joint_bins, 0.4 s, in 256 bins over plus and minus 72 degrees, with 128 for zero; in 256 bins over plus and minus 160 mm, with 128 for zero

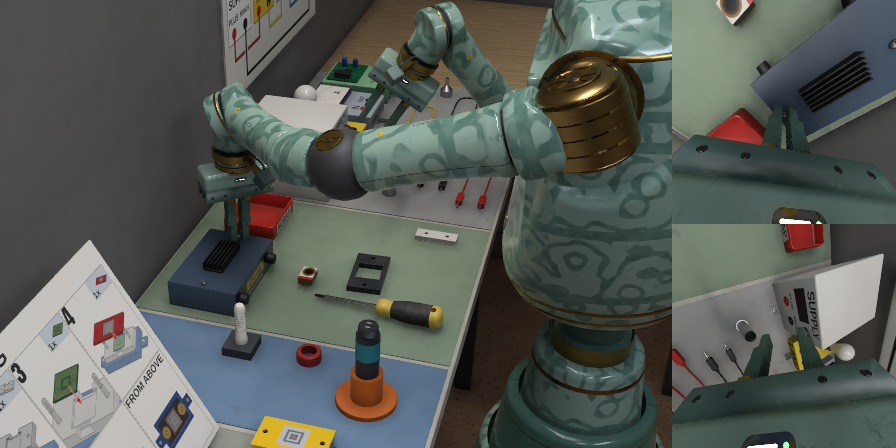R joints 13 15 -7 138 132 147 48, 416 -244 144, 50 0 -87, 87 -2 50, 35. L joints 73 1 -75 47 95 -102 -154, 571 36 55, 0 0 -100, 77 64 0, 8. Torso joints 359. Base. Camera 55 1294 900, 23 -82 -52, -96 -27 1

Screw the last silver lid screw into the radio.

128 128 128 128 128 128 128 81 128 128 127 129 128 128 207 44 129 128 128 128
